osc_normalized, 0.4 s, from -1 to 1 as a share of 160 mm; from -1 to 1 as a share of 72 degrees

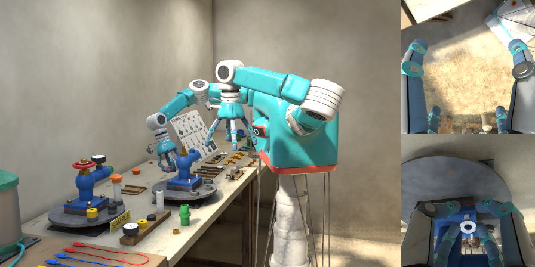R 486 -110 110, -30 19 -94, -94 -24 25, 33, tips 0 -23 123, 23 0 123, 0 24 123, -24 0 124. L 305 403 327, 0 0 -100, 0 -100 0, 126, tips 0 73 123, 73 0 123, 0 -73 123, -73 0 123. Base. Camera 481 1699 605, -6 -98 -19, -100 7 -2

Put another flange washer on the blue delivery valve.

[-0.001, 0.013, -0.009, 0.000, 0.000, 0.000, 0.51, 0.000, 0.000, 0.000, 0.000, 0.000, 0.000, 0.000, -0.007, 0.001, 0.008, 0.000, 0.001, 0.000, 0.000, 0.000, 0.000, 0.000, 0.000, -1.00, 0.000, 0.000, 0.000, 0.000, 0.000, 0.000, 0.000, 0.000, 0.000, 0.000, 0.000, 0.000, 0.000, 0.000, 0.000]
